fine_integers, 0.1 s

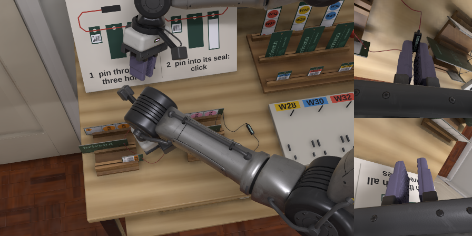R 335 -146 113, 24 40 -89, 70 56 44, 16. L 311 3 61, -14 -14 -98, -92 -34 18, 7. Base. Camera 360 378 884, -9 -45 -89, -98 17 2
33503,-14580,11256,12453,27288,7361,1565,31085,276,6054,24252,-16684,-465,730,0,0,0

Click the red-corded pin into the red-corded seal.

33849,-15187,11132,12973,27911,6853,1565,31255,621,4670,24235,-18708,-122,0,0,0,0
